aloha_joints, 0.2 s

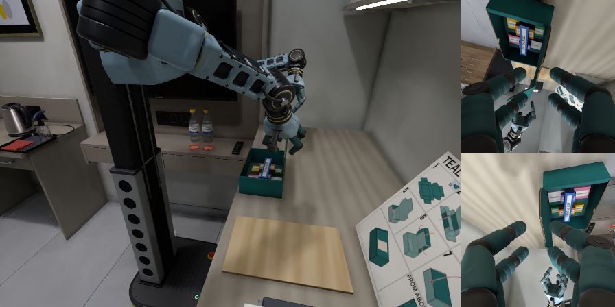R joints 98 55 -122 104 115 -35 -138, 484 -138 1084, 14 55 -82, -98 20 -3, 26, tips 18 -21 131, 19 21 131, -19 21 131, -19 -21 131. L joints 27 33 -12 83 80 -100 -152, 490 209 1088, -6 -68 -73, 97 12 -20, 26, tips 19 21 131, 19 -21 131, -19 -21 131, -19 21 131. Torso joints 903. Base. Camera 486 -788 1389, -21 86 -46, 97 23 -2
[0.470, 0.569, -0.211, 1.454, 1.391, -1.738, -2.660, 0.23, 0.019, 0.021, 0.131, 0.019, -0.021, 0.131, -0.019, -0.021, 0.131, -0.019, 0.021, 0.131, 1.707, 0.955, -2.132, 1.818, 2.004, -0.612, -2.417, 0.23, 0.018, -0.021, 0.131, 0.019, 0.021, 0.131, -0.019, 0.021, 0.131, -0.019, -0.021, 0.131, 0.903, 0.000, 0.000, 0.000]

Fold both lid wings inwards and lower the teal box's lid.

[0.477, 0.572, -0.290, 1.522, 1.284, -1.688, -2.757, 0.23, 0.019, 0.020, 0.131, 0.019, -0.022, 0.131, -0.019, -0.022, 0.131, -0.019, 0.022, 0.131, 1.616, 0.860, -2.040, 1.650, 2.146, -0.764, -2.660, 0.24, 0.018, -0.021, 0.131, 0.019, 0.022, 0.132, -0.019, 0.021, 0.131, -0.019, -0.021, 0.131, 0.902, 0.000, 0.000, 0.000]
